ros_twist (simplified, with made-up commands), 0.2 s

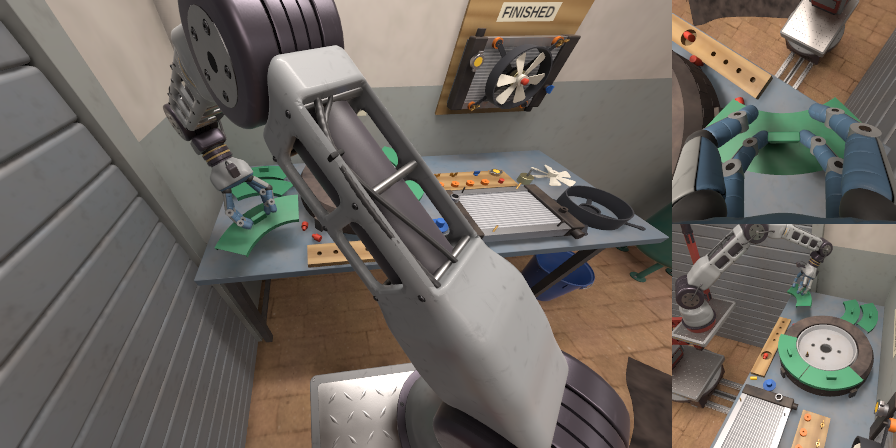R 743 334 149, -35 -39 -85, -58 80 -13, 56, tips 18 -36 147, 18 36 147, -18 25 151, -18 -26 151. Base. Camera 303 181 551, 69 -8 -72, -11 -99 0

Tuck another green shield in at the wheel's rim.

twist: {linear: {x: 0.008, y: -0.039, z: 0.030}, angular: {x: -0.05, y: -0.08, z: 0.40}}
gripper: {position: 0.056}
thumb: {thumb_x: 0.000, thumb_y: 0.000, thumb_z: 0.000}
index: {index_x: 0.000, index_y: 0.000, index_z: 0.000}
middle: {middle_x: 0.000, middle_y: 0.000, middle_z: 0.000}
ring: {ring_x: 0.000, ring_y: 0.000, ring_z: 0.000}
cmd_vel: {linear: {x: 0.000, y: 0.000}, angular: {z: 0.00}}
